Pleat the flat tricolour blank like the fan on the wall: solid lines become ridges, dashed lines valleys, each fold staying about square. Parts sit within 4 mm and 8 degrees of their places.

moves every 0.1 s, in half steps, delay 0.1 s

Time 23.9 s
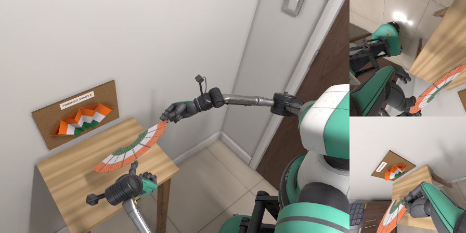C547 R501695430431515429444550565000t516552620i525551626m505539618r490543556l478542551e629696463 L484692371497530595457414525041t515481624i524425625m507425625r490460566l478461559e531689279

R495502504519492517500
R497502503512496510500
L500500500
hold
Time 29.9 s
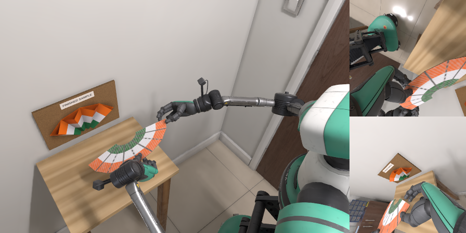C547 R500695430433517428437537568034t515522624i524571625m506571625r490540566l479539560e631696463 L483697387493528596454414522000t515460624i524450625m506449625r490458556l478458551e529690290

R520494520497500499500
R527494526496500495500
R529492528490504489500 L502498499
R530492523482508481500 L504498499
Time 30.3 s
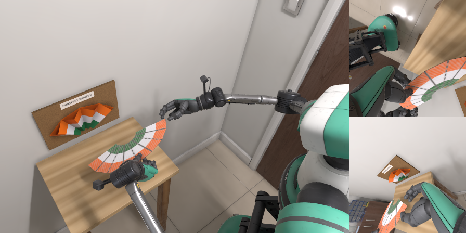C547 R504694434433517428437539568034t515522624i524571625m506571625r490540566l479539560e634694465 L483697387493528596454414522000t515460624i524450625m506449625r490458556l478458551e529690290

R526492514476510475500 L505496496501500502500
R522492503473512474500 L506494494502500506500
R520490497471512474500 L505492492503502508500
R519492493471512474500 L505492492503502508500
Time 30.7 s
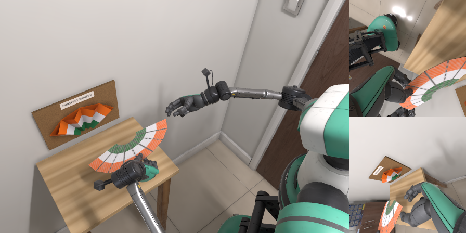C547 R509693437430517430449557564034t515522624i524571625m506571625r490540566l479539560e638690467 L484696386493527596455413521000t515460624i524450625m506449625r490458556l478458551e529691288

R516492492471512472500 L506492494502502506500
R514494491471512472500 L508492493502500506500
R514494491471512472500 L507492491502502506500
R513494489471512474500 L505492492503502508500
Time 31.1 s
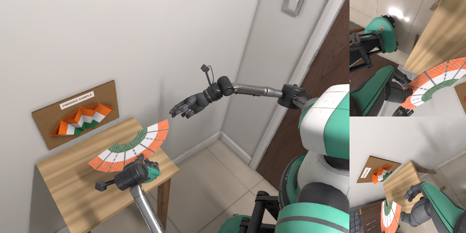C547 R512691436427516434467577554034t515522624i524571625m506571625r490540566l479539560e636689468 L485695385493526596459411520000t515460624i524450625m506449625r490458556l478458551e530691286

R511494490471510474500 L506490494503502508500
R510496488471510474500 L506492494503500508500
R509496488470510475500 L505492492502500506500
R508496486469512473500 L505492492502502506500
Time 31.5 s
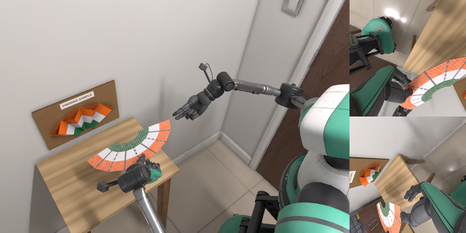C547 R515690434425516436486591539034t515522624i524571625m506571625r490540566l479539560e633688468 L486693383492523597464409519000t515460624i524450625m506449625r490458556l478458551e531691283

R508494486469510473500 L508492493502502506500
R508496486470510475500 L508492493502502506500
R508496486470510475500 L505492492503500508500
R508496486470510475500 L505492492503502508500
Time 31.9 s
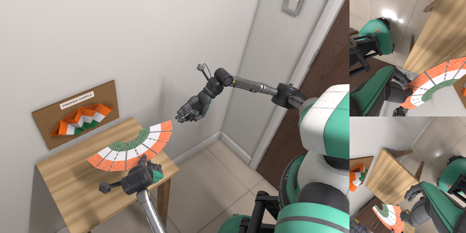C547 R516690432423517439506598519034t515522624i524571625m506571625r490540566l479539560e630688467 L488692382492522597468407518000t515460624i524450625m506449625r490458556l478458551e532691280

R506496487470510475500 L506492494502502506500
R505496485470508475500 L506492494502502506500
R505496490475506479500 L504494494502500506500
R502498495
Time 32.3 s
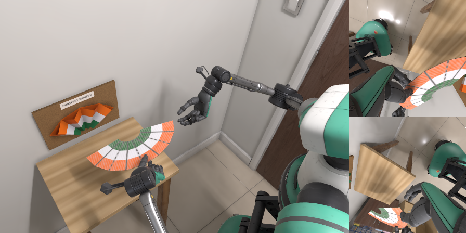C547 R517689429421518441524597497034t515522624i524571625m506571625r490540566l479539560e626688467 L489690380492520598472405517000t515460624i524450625m506449625r490458556l478458551e533691278

hold
R500498500500500500500
R500498500e499508496
hold
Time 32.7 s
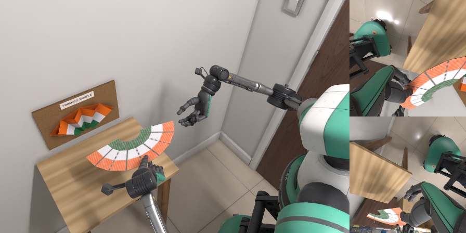C547 R518689428421519441529595492034t515522624i524571625m506571625r490540566l479539560e625688466 L489690380491519598474405516000t515460624i524450625m506449625r490458556l478458551e533692277

hold
R494500494505500507500t500503500i500498500m500497500
R487502488509500512500t500505500i500496500m500495500
R472506476m500495500
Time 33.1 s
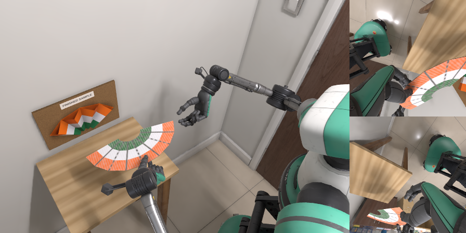C547 R517689428421518441527596492033t515523624i524570625m506570625r490540566l479539560e625689466 L489690380491519598474405516000t515460624i524450625m506449625r490458556l478458551e533692277

R461508469t500504500i500496500m500495500
R462506471t500504500i500496500m500495500
R473504478t500504500i500496500m500495500
R486502490t500504500i500496500m500495500
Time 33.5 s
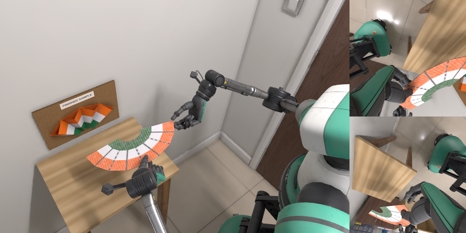C547 R511690423421517441524597495021t515528624i524565625m506564625r490540566l479539560e619691463 L489690380491519598473405516000t515460624i524450625m506449625r490458556l478458551e533692277

Rt500504500i500496500m500495500
Rt500504500i500496500m500495500
Rt500504500i500496500m500495500
Rt500504500i500496500m500495500
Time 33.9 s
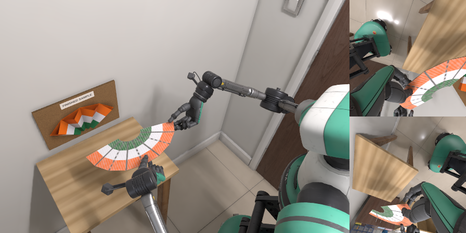C547 R509690422421517442524597495011t515533624i524560625m506557625r490540566l479539560e617691463 L489690380491519598474405516000t515460624i524450625m506449625r490458556l478458551e533692277

Rt500504500i500495500m500495500
Rt500504500i500495500m500496500
Rt500505500i500495500
Rt500506498i499498499m500497498
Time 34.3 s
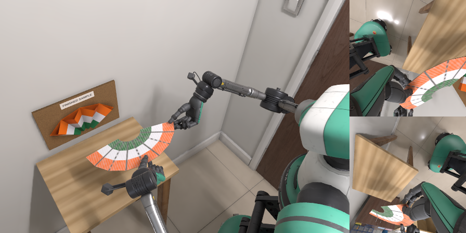C547 R509690422421517442524597495001t515537625i524555625m506552626r490540566l479539560e617691463 L489690380491519598474405516000t515460624i524450625m506449625r490458556l478458551e533692277

Rt502518492i498493496m499490494r500500498l500501498
Rt504530485i497487493m498484490r500500497l501500497
Rt504532482i497485492m498482489r500500497l501500497
Rt504531483i496485493r500500497l501500497
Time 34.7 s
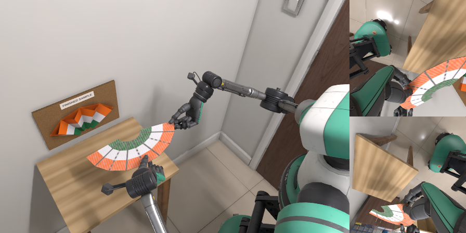C547 R509691422421517442524597495000t515541623i523552624m506551625r490540564l479539558e617691463 L489690380492519598473405516000t515460624i524450625m506449625r490458556l478458551e533692277

Ri495486494r500500497
R500498500503498501500t504532483i494487494r500500497l500500498 L499498498497500503500
R500492500515496499500r500500497l500500498 L497492499489504510500
R498484501529492498500 L498484501480508520500
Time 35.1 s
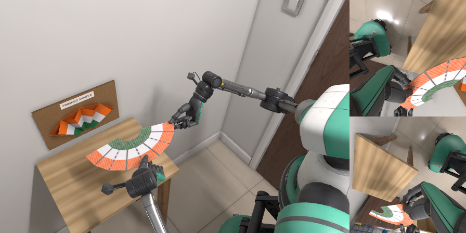C547 R509690422421517441524597496000t516540623i527550624m507551625r490540561l479539555e617691463 L489690380491520598474405517000t515460624i524450625m506449625r490458556l478458551e533691277

R496478499537492495500r500501497l500501498 L497478503470510524500
R494474500538490493500 L497474503468508524500
R492472496539492490500 L496472508468508522500
R492468495538492488500 L499470509466508519500
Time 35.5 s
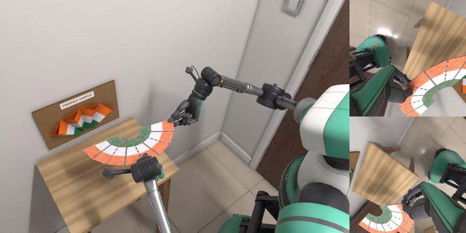C547 R508687422425532442526595518000t516541623i526551624m507551625r491541557l479540552e611685463 L488687380493535593490407534000t515460624i524450625m506449625r490458556l478458551e528685281

R490466489532494484500i494486493r499501499l500501499 L501466515466506512500t506466481m498517489r500499500
R488464485522498479500 L502466516470502505500e472440546
R493480488500504483500 L502482512488496491500e484450514
R500498494479512490500r500502499l500501499 L503500501510488479500e498480482
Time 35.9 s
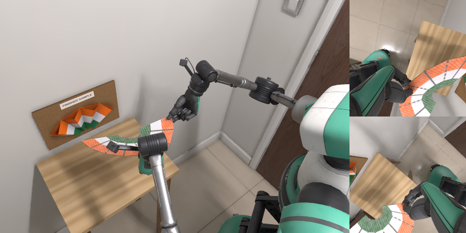C547 R506682421431552449535585540000t515541623i521552625m507551625r490541556l478541551e599675460 L488681382492554584500416554000t515460624i525450625m506449625r490457556l478458551e523676290

R506510498467516497500 L504512494525484474500
R508510497463518498500 L505514496526484473500
R507510495463518498500 L506512498526486473500
R504512494463520498500 L506514498526484473500
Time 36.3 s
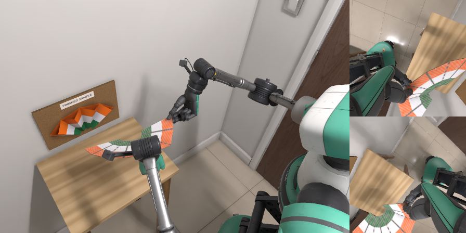C547 R507682420429546447541589521000t515541623i519552624m506551625r490543556l478542550e600678460 L489682382492547588482412545000t515460624i524450625m506449625r490457556l478458551e524675286

R505512492463520498500 L508514499526484473500
R507512489464520500500 L510514498527482475500
R507512489464520500500 L511514500527482475500
R506512487464520500500t503531483 L511514502527482475500
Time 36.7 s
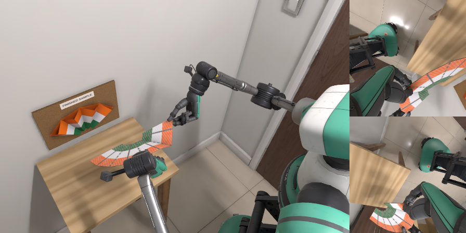C547 R508684419422533448543590493000t515541623i519552624m506551625r490543556l478542550e606685461 L490684382489532594461411526000t515460624i524450625m506450625r490457556l478458551e527681280

R505510485464520500500 L512514504526484473500
R505512485465520502500 L512514504527484475500
R505510485465520502500 L512512504527482475500
R506510481465520502500 L513510506525482476500
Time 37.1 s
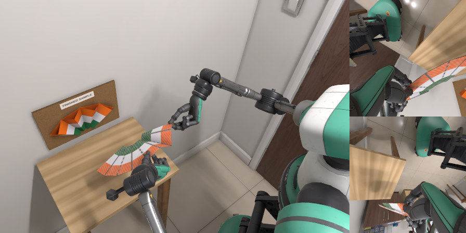C547 R509686416414521453540585465000t515541623i519552624m506550625r490543556l478542550e612692460 L492687382482517597444417504000t515460624i524451625m506449625r490457556l478458551e532688275

R505508479467520502500e532542484 L515510507525482476500
R503508480467522503500 L516510509525482476500
R503508478467522503500t502530484i500484492m498483489 L516510509527482475500
R502508476467522503500 L514508510527482475500e535538490
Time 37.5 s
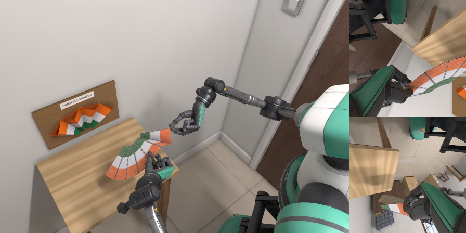C547 R509687413408509462532574441000t515541623i519552625m506550625r490543556l478542550e618700458 L494688383471504596432429482000t515460624i524451625m506449625r490457556l478458551e538694270

R500502470471518496500 L514510508524486478500e534538494
R495496463476514487500i496488494 L511510507523490481500
R489490453482510481500t501531483i496490495 L508512505522496484500
R486492445488506479500 L505516502520498486500
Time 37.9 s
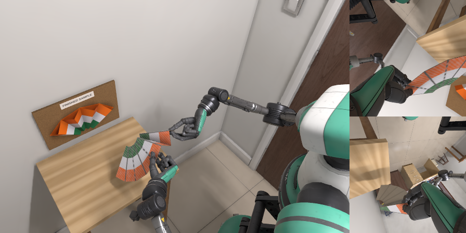C547 R509688408404505473524560424000t516541623i525551624m506550625r490543556l478542550e621705454 L496689385461493592424445464000t515460624i524450625m506449625r490457556l478458551e544701269

R484500444491504482500i497487494 L505516502519500489500
R483508449493504486500 L507514502518500491500
R490508465t501529485m498481488 L508510504511502494500
Li493520490m498514491
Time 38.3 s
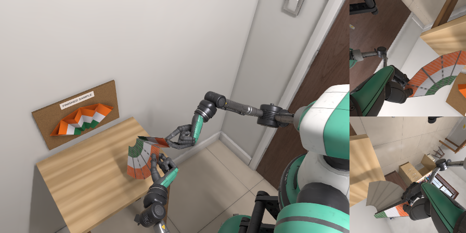C547 R506688397404516477528551419000t516542623i525552625m506552626r490543556l478542550e614704451 L496692385459484590420458457000t516460624i525449626m506451624r490457556l478458551e550707270

Ri496488495m498479486
hold
Lt503466481m498513492
hold
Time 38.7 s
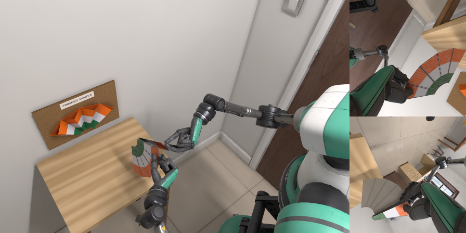C547 R506689396404517477528550418000t515542623i525552625m506553626r490543556l478542550e613705450 L497692385459483590420460456000t517460624i525448626m507451624r490457556l478458551e550708270

hold
hold
hold
Ri496488494m498478485
hold
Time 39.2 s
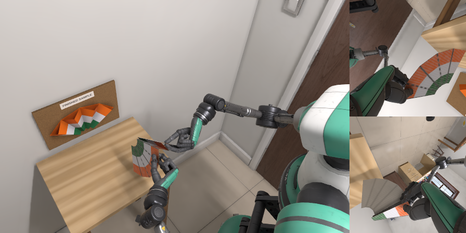C547 R506689396404517477528550418000t515542623i525552625m506553626r490543556l478542550e613705450 L497692385459483590420460456000t516460624i525448626m505451624r490457556l478458551e550708270

hold
hold
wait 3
Lt502466482i493522489
hold
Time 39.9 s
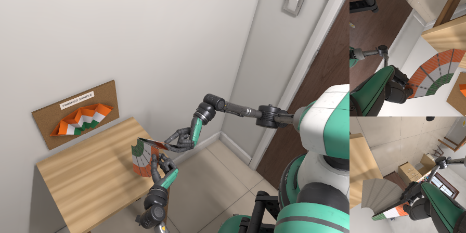C547 R506689396404517477528550418000t515542623i525551624m506553626r490543556l478542550e613705450 L497692385459483590420460456000t516460624i525448626m505451624r490457556l478458551e550708270

Rt503528486m498477484
hold
hold
hold
